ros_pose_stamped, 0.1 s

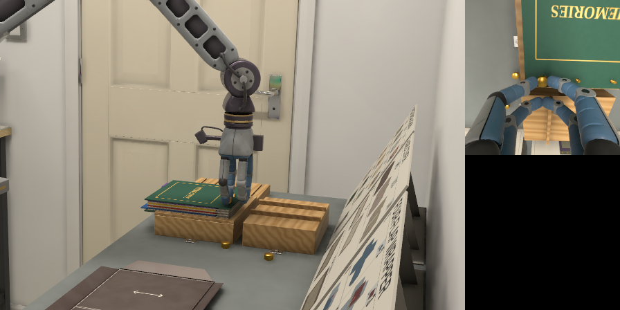R 501 -571 911, 0 0 -100, 100 7 0, 12, tips 18 -14 146, 18 14 147, -18 5 143, -18 -6 143. Camera -889 -939 1304, 94 26 -21, 27 -96 4
pose: {position: {x: 0.5011, y: -0.5713, z: 0.9106}, orientation: {x: 0.683, y: 0.730, z: -0.001, w: 0.002}}
gripper: {position: 0.0122}
thumb: {thumb_x: 0.0182, thumb_y: -0.0139, thumb_z: 0.1458}
index: {index_x: 0.0184, index_y: 0.0143, index_z: 0.1467}
middle: {middle_x: -0.0184, middle_y: 0.0053, middle_z: 0.1431}
ring: {ring_x: -0.0184, ring_y: -0.0065, ring_z: 0.1433}

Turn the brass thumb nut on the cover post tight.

pose: {position: {x: 0.4909, y: -0.5691, z: 0.9106}, orientation: {x: 0.849, y: 0.528, z: -0.001, w: 0.002}}
gripper: {position: 0.0002}
thumb: {thumb_x: 0.0184, thumb_y: -0.0045, thumb_z: 0.1420}
index: {index_x: 0.0184, index_y: -0.0027, index_z: 0.1399}
middle: {middle_x: -0.0184, middle_y: -0.0018, middle_z: 0.1395}
ring: {ring_x: -0.0184, ring_y: 0.0009, ring_z: 0.1403}
